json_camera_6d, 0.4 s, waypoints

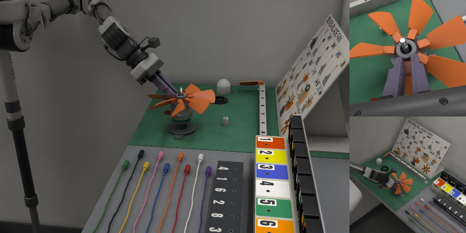R -10 -70 1347, 71 70 8, -29 39 -87, 11. Base. Camera 1437, -1 -91 -42
{"arm": {"position": [-0.010, -0.070, 1.347], "rotation": [0.646, -0.593, -0.481, -0.291, 0.392, -0.873], "gripper": 0.011}, "base": [0.000, 0.000, 0.000]}

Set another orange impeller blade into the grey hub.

{"arm": {"position": [-0.010, -0.067, 1.337], "rotation": [0.693, -0.664, -0.279, 0.019, 0.403, -0.915], "gripper": 0.000}, "base": [0.000, 0.000, 0.000]}
